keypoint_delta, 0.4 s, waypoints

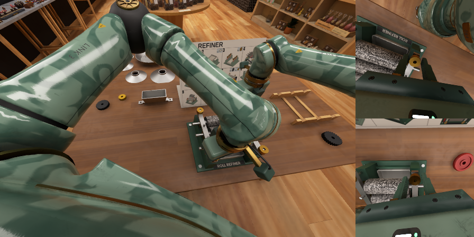R 256 376 332, 0 100 -1, 94 0 35, 35. L 120 376 119, -1 100 0, -94 0 -33, 35. Base. Camera 1319, 0 82 58, 100 0 0

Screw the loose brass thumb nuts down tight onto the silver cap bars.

R499500499534499469468499534 L501499500531501467466500534 B500500500
